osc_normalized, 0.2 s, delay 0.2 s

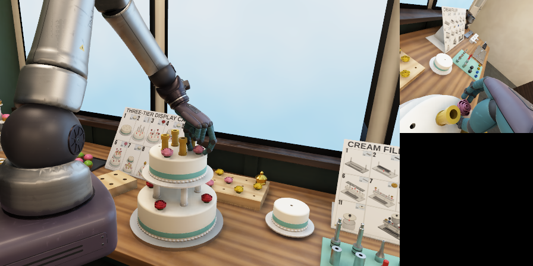R 480 144 1063, 0 0 -100, 50 -86 0, 34, tips 14 22 124, 24 72 126, 7 72 125, -10 42 57, -22 41 52. Base. Camera -14 -501 1343, 59 76 -28, 80 -60 4

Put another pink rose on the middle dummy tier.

[0.002, 0.000, 0.077, 0.000, 0.000, 0.000, 0.24, 0.000, 0.000, 0.000, -0.006, 0.006, 0.000, 0.001, 0.008, 0.000, 0.001, 0.000, 0.008, 0.005, -0.009, 0.015, 0.000, 0.000, 0.000]
